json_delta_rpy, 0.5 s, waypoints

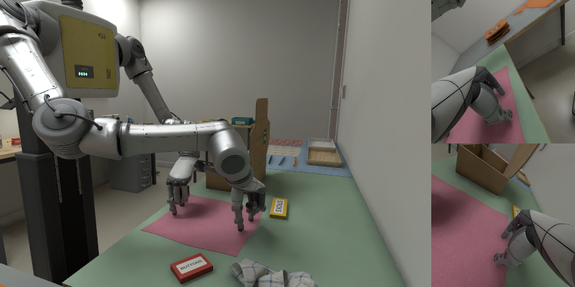R 698 -82 16, 0 0 -100, 26 96 0, 25, tips 14 22 134, 16 79 136, 7 47 80, -11 44 71. L 487 -71 16, 0 -1 -100, -15 99 -1, 24, tips 14 -23 134, 16 -79 135, 7 -47 80, -11 -43 71. Base. Camera 851 -684 344, -36 91 -19, 93 37 0

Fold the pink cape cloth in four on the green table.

{"right": {"position": {"x": -0.3, "y": -0.9, "z": -2.1}, "rotation": {"roll": 0.0, "pitch": 0.1, "yaw": -0.1}, "grip": 0.12, "thumb": {"thumb_x": 1.5, "thumb_y": 8.4, "thumb_z": 0.1}, "index": {"index_x": -0.1, "index_y": -8.7, "index_z": 0.4}, "middle": {"middle_x": 0.0, "middle_y": 0.5, "middle_z": 0.8}, "ring": {"ring_x": 0.3, "ring_y": -0.7, "ring_z": 0.4}}, "left": {"position": {"x": 0.5, "y": 0.9, "z": -1.8}, "rotation": {"roll": 0.1, "pitch": 0.1, "yaw": 0.0}, "grip": 0.13, "thumb": {"thumb_x": 0.3, "thumb_y": -6.0, "thumb_z": 0.0}, "index": {"index_x": -0.1, "index_y": 9.0, "index_z": -0.6}, "middle": {"middle_x": -0.1, "middle_y": -0.3, "middle_z": 0.7}, "ring": {"ring_x": 0.0, "ring_y": 0.8, "ring_z": 0.1}}, "base": {"forward": 0.1, "left": -0.1, "turn_left": 0.0}}
